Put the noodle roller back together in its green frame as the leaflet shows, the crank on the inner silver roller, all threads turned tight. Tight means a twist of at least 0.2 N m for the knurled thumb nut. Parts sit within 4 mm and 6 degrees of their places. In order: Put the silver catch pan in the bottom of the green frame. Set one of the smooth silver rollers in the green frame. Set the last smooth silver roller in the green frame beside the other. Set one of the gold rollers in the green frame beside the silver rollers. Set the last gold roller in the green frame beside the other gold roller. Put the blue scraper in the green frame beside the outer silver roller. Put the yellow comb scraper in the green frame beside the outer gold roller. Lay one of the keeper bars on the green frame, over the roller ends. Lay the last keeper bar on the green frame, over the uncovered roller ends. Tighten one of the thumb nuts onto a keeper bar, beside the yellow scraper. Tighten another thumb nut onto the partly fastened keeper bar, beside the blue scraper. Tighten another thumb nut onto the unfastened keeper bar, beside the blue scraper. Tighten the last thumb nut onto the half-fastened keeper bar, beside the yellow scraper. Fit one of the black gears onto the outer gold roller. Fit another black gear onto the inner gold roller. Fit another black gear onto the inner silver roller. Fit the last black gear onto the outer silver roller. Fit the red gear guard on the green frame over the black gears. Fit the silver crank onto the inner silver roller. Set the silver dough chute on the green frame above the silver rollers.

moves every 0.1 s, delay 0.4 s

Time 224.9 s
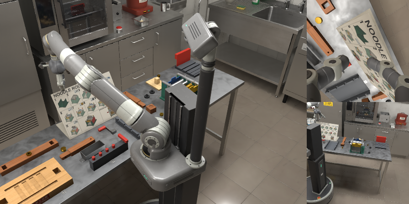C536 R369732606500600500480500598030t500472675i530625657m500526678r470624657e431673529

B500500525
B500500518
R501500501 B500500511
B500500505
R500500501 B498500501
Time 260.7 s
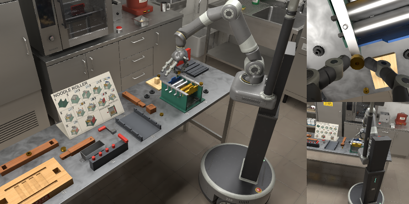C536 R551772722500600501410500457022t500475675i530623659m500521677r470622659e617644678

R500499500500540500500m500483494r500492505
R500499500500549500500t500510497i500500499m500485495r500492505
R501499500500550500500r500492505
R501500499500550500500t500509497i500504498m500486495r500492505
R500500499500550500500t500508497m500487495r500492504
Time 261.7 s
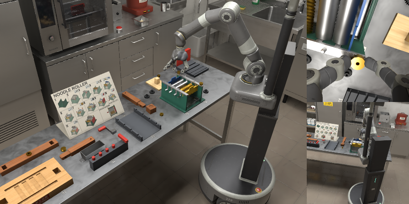C536 R551772722500600500426500567021t500477675i530607671m500521678r470599675e612646669

R501500499500550500500i500495503r500498501e489508481
R501500499500550500500i500494503
R500500498500550500500i500494503m500491497
R500500498500549500500t500503499m500492497
R500500499500549500500i500497501m500493498r500501499
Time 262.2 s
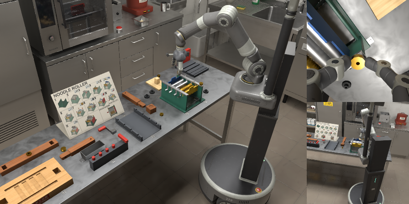C536 R551772722500600500503500600021t500477675i530605671m500521678r470596676e608649662

R500500499500550500500t500502499r500503498
R500500499500550500500i500499500m500495498r500503499e484520477
R500500499500549500500t500501500i500501500m500498500r500500501
R499500499500542500500t500499500m500501500r500498501
R499500500500507500500t500498500i500501500m500502500
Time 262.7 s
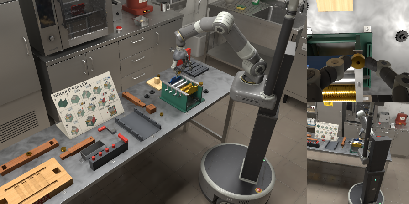C536 R551772722500600500583500555021t500477675i530598675m500521678r470594677e601655651

R500500501500469500500t500497500m500503500
R501500501500453500500
R501500501500450500500
R500500500500450500500t500499500i500511494m500501500r500512494
R500499500500450500500t500499500i500516490r500520489
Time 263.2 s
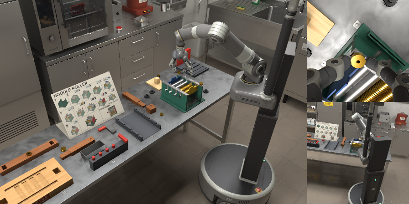C536 R551772721500600500600500490024t500476676i530598675m500523678r470595676e595663643

R501499500500450500500t500499500i500516490r500520488
R501500500500450500500t500499500i500514490r500516489
R500500500500450500500i500511491r500511491
R500499500500451500500t500499500i500508493r500508493
R500499500500451500500r500505496
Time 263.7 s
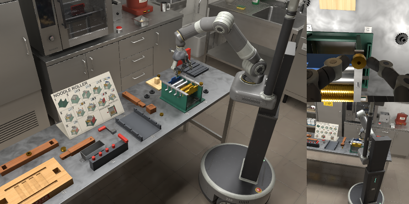C536 R551772722500600500567500574029t500473676i530607670m500525678r470605672e603653654

R500500500500450500500r500503497e507495514
R500500500500450500500i500502499
R500500500500451500500
R501499500500451499500r500504496
R500500500500450499500r500505496
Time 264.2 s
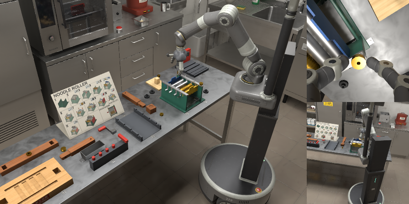C536 R551772722500600501468499595030t500472676i530623658m500525678r470624657e611647666

R499500500500450500500
R500500501500451500500t500504500m500496500
R501500501500451500500t500503499i500499501m500494498r500501499
R500500500499454500500t500510497i500496504m500483494r500497502
R500499500500472500500t500502500i500499500m500496499r500500499
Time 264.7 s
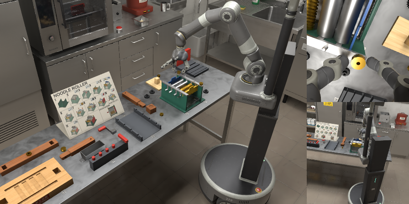C536 R551772721500600501407500537030t500472676i530625657m500525678r470621660e614645672

R500499500500491500500t500508498i500498502m500488496r500496503
Rt500515495i500496503m500478492r500494505
Rt500518493i500494505m500475489r500492506
R500500501500504500500t500516494i500492506m500478491r500492506
R500500501500521500500t500514495i500492506m500481492r500492506e495502492
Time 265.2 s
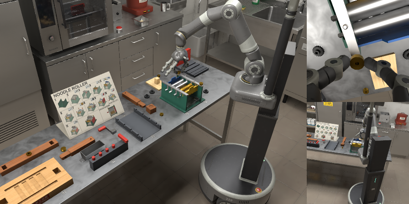C536 R551772722500600500410500457023t500475675i530622660m500521677r470622659e617644678

R500499500500540500500t500512496i500493505m500482493r500492505
R500499500500549500500i500493505m500483494r500492505
R501500501500551500500t500511496r500492505
R501500500500550500500i500497502m500484494r500492505
R501500500500550499500t500510497i500500499m500484494r500492504
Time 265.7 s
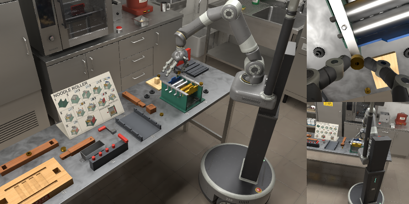C536 R551772722500600500405500469021t500476675i530613667m500520677r470613666e617644677

R501500500500550499500i500501499m500485495r500491504
R501500499500550500500t500509497i500499500e491505484
R501500499500550500500i500494503m500486495
R501500499500550500500t500508497i500494503
R501500498500549500500t500508498i500494503m500487496r500499501
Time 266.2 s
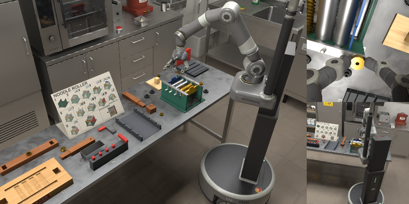C536 R551772722500600500420500560021t500476675i530606671m500520677r470601673e613646671

R501500498500549500500t500507498i500494503
R501500498500550500500m500487496
R501500498500550500500t500506498i500496502m500488496e487512479
R500500498499550500500t500505498i500497501m500489496
R500500498499550500500m500490497
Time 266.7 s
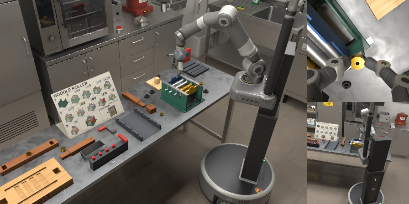C536 R551772722500600500503500600022t500476675i530601673m500521678r470595676e608649662

R500500498500550500500t500504499m500491497
R500500497500549500500t500503499m500493498
R500500497500549500500t500501499m500498499
R499500499500542500500t500499500m500501500
R499500500500507500500t500498500m500503500
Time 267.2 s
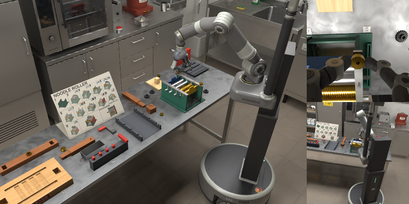C536 R551772722500600500584500555022t500476675i530595676m500521678r470594676e601655652

R500501501500470500500t500496500m500503500
R501500502500453500500t500497500
R501500501500449500500i500504498m500502500r500504498
R500500500500449500500i500515492r500516491
R500499500500450500500i500517491r500517491e512486518
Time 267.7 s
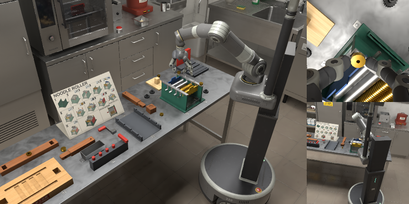C536 R551772721500600500600500490025t500475675i530595676m500523678r470594676e596662643

R500499500500450500500i500516490r500516490
R500500500500450500500i500515489r500514490
R501500500500451500500i500513490r500513490
R501499500500451500500
R500499500500450500500i500505496
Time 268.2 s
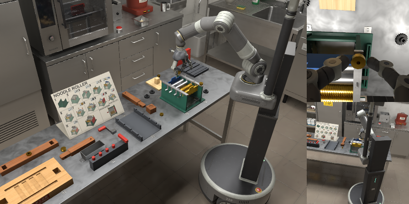C536 R551772722500600500567500575030t500473675i530606670m500526678r470607670e603653654

R500500500500450500500r500502498
R500500500500451500500
R500499500500451499500r500501499
R500500500500451499500e506498511
R500500500499451500500
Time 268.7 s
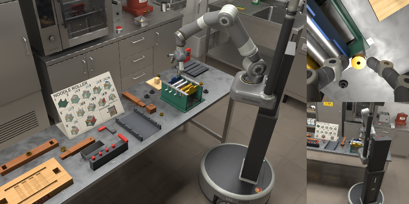C536 R551772722500600501477499597030t500472675i530623658m500526678r470623658e610647665

R500500500499451500500
R501499501500450500500t500503501m500495500
R500500500500450500500t500504501
R500500500500454500500t500499500m500499499
R500500500500472500500t500506498i500498502m500491497r500498502
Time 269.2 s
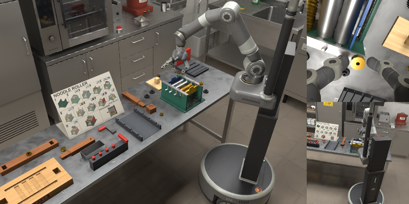C536 R551772721500600500407500537030t500472675i530624657m500526678r470625657e614645672

Rt500510497i500493506m500486495r500493506
Rt500513496m500481494r500493506
Rt500515494i500492506m500478491r500492506
R500500500500504500500t500513495i500492506m500481493r500492506
R500500500500521500500t500512496i500492506m500483494r500492506
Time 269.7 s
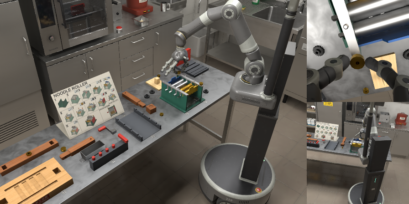C536 R551772722500600500410500457025t500474676i530624657m500522677r470624657e617644678

R500499500500540500500t500511497i500492505m500484495r500492505e493502488
R500500500500549500500t500510497i500492505m500485495r500492505
R500500500500550500500t500509497i500492505m500486495r500492505
R500500500500550500500t500508498i500492505m500488496r500492505
R501500500500550500500t500507498m500489496r500492505
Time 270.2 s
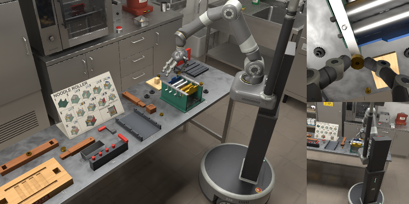C536 R551772722500600500405500469021t500476675i530612667m500520677r470613666e617644678

R501500500500550500500i500497501m500490497r500493503
R501500499500550500500t500506498i500499500m500491497r500496502
R501500499500550500500t500505498i500499500r500498501e490506483
R501500499500550500500i500497501m500491497r500498501
R500500499500550500500i500496502
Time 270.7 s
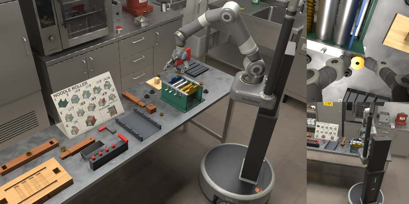C536 R551772722500600500420500560021t500476676i530601674m500521678r470601674e613646671

R501500499500549500500i500496501
R501500499500549500500m500489496
R500500498500550500500t500506498m500488496r500499500
R500500498499550500500
R500500498499550500500m500487496e485515479
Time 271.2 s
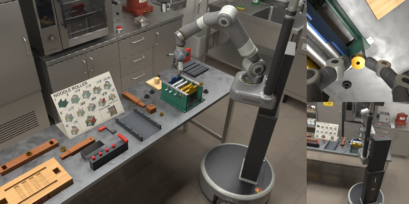C536 R551772722500600500503500600022t500476675i530597675m500522678r470596676e608649662

R500500498500549500500
R500500498500549500500t500505499m500490497
R500500498500550500500t500502500m500497499
R499500499500543500500t500499500m500501500
R499501499500507500500t500498500m500503500
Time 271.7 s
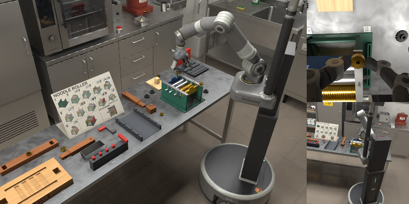C536 R551772722500600500588500547022t500476675i530594676m500521678r470594676e600657649

R500501500500469500500t500497500m500503500
R501500502500452500500
R501499501500449500500i500505498r500505498
R500499500500450500500t500499500i500517491m500501500r500516492
R500499500500450500500t500499500i500518490r500517491
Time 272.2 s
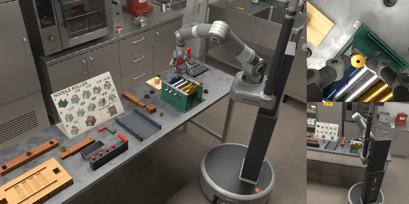C536 R551772721500600500599500490025t500476676i530594676m500524678r470594676e596662643

R500500501500450500500t500499500i500516490r500516490
R500500500500450500500i500513491r500514490
R500499500500451500500i500510493r500513490
R500499500500451500500i500508494e509493515
R500500500500451500500i500505496r500505496
